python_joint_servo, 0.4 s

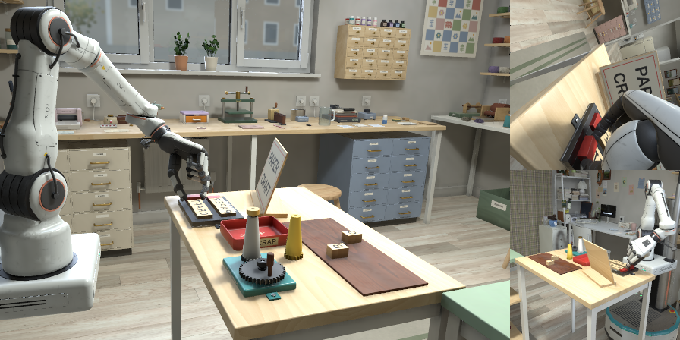R joints -53 4 123 -76 74 48, 451 219 39, 3 -55 -83, 100 8 -1, 19, tips 21 39 176, 21 95 177, 10 64 89, -14 61 79, -31 59 72. Torso joints 346. Camera 283 -1052 435, 26 93 -24, 96 -26 3
arm.servo_j([-0.922, 0.070, 2.143, -1.334, 1.293, 0.832])
arm.gripper.move(0.019)
arm.move_thumb(0.021, 0.039, 0.176)
arm.move_index(0.021, 0.095, 0.177)
arm.move_middle(0.010, 0.064, 0.089)
arm.move_ring(-0.014, 0.061, 0.079)
arm.move_little(-0.031, 0.059, 0.072)
torso.move(0.346)

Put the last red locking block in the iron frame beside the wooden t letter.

arm.servo_j([-0.923, 0.072, 2.144, -1.335, 1.293, 0.834])
arm.gripper.move(0.023)
arm.move_thumb(0.020, 0.036, 0.176)
arm.move_index(0.021, 0.098, 0.178)
arm.move_ring(-0.015, 0.061, 0.079)
arm.move_little(-0.030, 0.059, 0.073)
